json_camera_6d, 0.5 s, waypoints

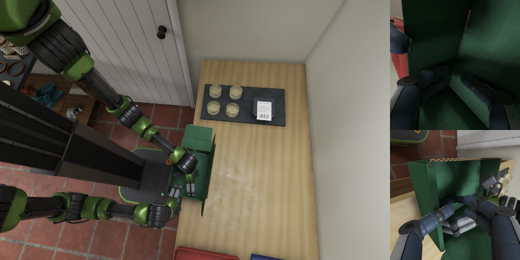R -75 304 946, 29 -37 88, -1 -92 -39, 14, tips 0 -9 140, 12 22 147, -12 22 146. L -15 327 1008, 7 92 39, 6 -39 92, 19, tips 0 17 144, 12 -18 146, -12 -21 146. Base. Camera 1881, -9 -35 -93
{"right": {"position": [-0.075, 0.304, 0.946], "rotation": [-0.956, -0.105, 0.276, -0.011, -0.922, -0.388], "gripper": 0.014, "thumb": [0.000, -0.009, 0.140], "index": [0.012, 0.022, 0.147], "middle": [-0.012, 0.022, 0.146]}, "left": {"position": [-0.015, 0.327, 1.008], "rotation": [-0.996, 0.043, 0.082, 0.059, -0.390, 0.919], "gripper": 0.019, "thumb": [0.000, 0.017, 0.144], "index": [0.012, -0.018, 0.146], "middle": [-0.012, -0.021, 0.146]}, "base": [0.000, 0.000, 0.000]}

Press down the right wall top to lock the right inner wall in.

{"right": {"position": [-0.075, 0.305, 0.958], "rotation": [-0.958, -0.109, 0.264, -0.005, -0.918, -0.396], "gripper": 0.044, "thumb": [0.000, -0.040, 0.148], "index": [0.012, 0.023, 0.146], "middle": [-0.012, 0.022, 0.146]}, "left": {"position": [-0.016, 0.329, 1.017], "rotation": [-0.996, 0.040, 0.076, 0.054, -0.398, 0.916], "gripper": 0.068, "thumb": [0.000, 0.054, 0.147], "index": [0.012, -0.042, 0.149], "middle": [-0.012, -0.021, 0.146]}, "base": [0.000, 0.000, 0.000]}
